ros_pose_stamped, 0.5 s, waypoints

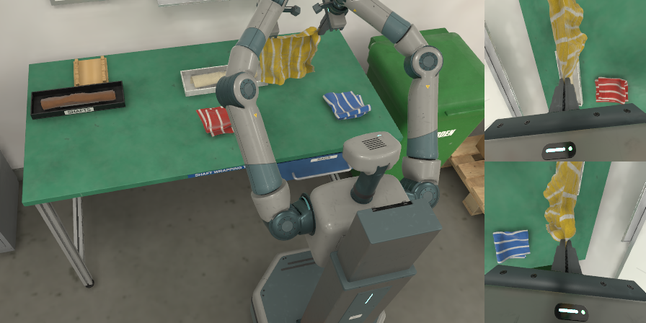R 716 -85 1161, 43 0 -90, 90 0 43, 2. L 715 155 1161, 43 0 -90, -90 0 -43, 2. Base. Camera -574 588 2195, 58 -18 -80, -24 -97 5
right_pose: {position: {x: 0.7158, y: -0.0847, z: 1.1612}, orientation: {x: 0.689, y: 0.690, z: 0.156, w: 0.158}}
right_gripper: {position: 0.0024}
left_pose: {position: {x: 0.7151, y: 0.1553, z: 1.1606}, orientation: {x: -0.690, y: 0.690, z: -0.156, w: 0.156}}
left_gripper: {position: 0.0019}
base: {forward: 0.0000, left: 0.0000, turn_left: 0.000}

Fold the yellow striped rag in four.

right_pose: {position: {x: 0.6905, y: -0.0846, z: 1.0986}, orientation: {x: 0.691, y: 0.691, z: 0.150, w: 0.148}}
right_gripper: {position: 0.0000}
left_pose: {position: {x: 0.6899, y: 0.1555, z: 1.0986}, orientation: {x: -0.691, y: 0.691, z: -0.149, w: 0.149}}
left_gripper: {position: 0.0000}
base: {forward: 0.0000, left: -0.0001, turn_left: 0.000}
